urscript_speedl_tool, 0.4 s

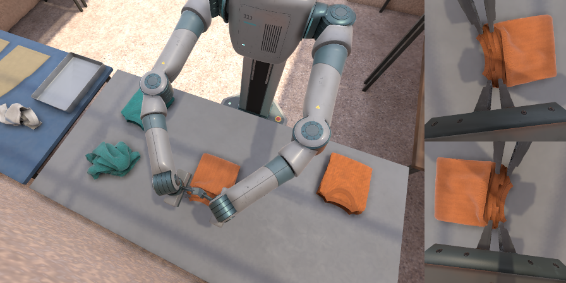R -155 942 183, 13 99 7, -38 12 -92, 17. L -16 943 124, -3 99 15, 40 -12 91, 18. Base. Camera 979, -5 91 40, 100 6 0

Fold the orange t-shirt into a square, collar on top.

speedl(in_tool([-0.005, -0.004, -0.050, -0.21, 0.00, -0.01]), a=5) # right
rq_move(209) # right
speedl(in_tool([-0.006, 0.005, -0.053, 0.23, 0.01, -0.01]), a=5) # left
rq_move(216) # left
set_base([0.000, 0.000, 0.000])
